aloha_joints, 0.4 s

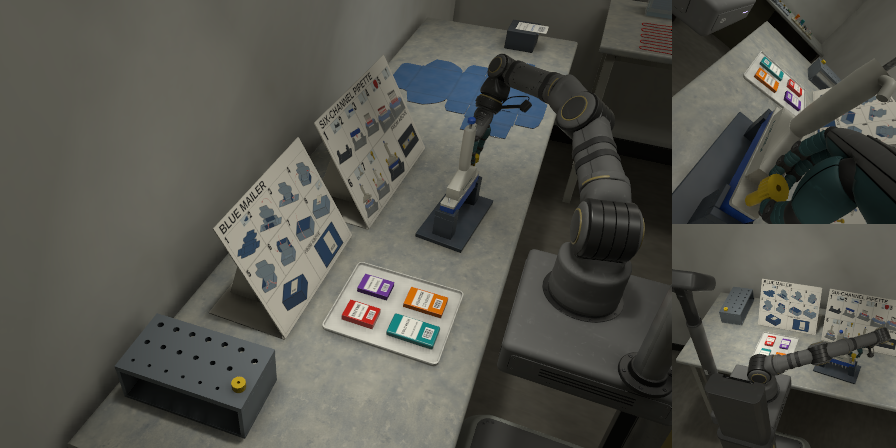R joints 77 67 45 46 -9 96 -119, 363 -369 150, 0 0 -100, 31 95 -1, 17, tips 12 25 104, 20 55 105, 5 54 104. Torso joints 572. Base. Camera 172 975 991, 30 -72 -63, -92 -39 2
[1.338, 1.164, 0.783, 0.810, -0.158, 1.680, -2.071, 0.21, 0.012, 0.025, 0.104, 0.020, 0.055, 0.105, 0.005, 0.054, 0.104, 0.572, 0.000, 0.000, 0.000]

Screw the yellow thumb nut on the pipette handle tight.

[1.665, 0.754, 0.770, 1.573, 0.173, 0.806, -1.431, 0.01, 0.015, 0.045, 0.096, 0.018, 0.043, 0.101, 0.005, 0.045, 0.100, 0.573, 0.000, 0.000, 0.000]
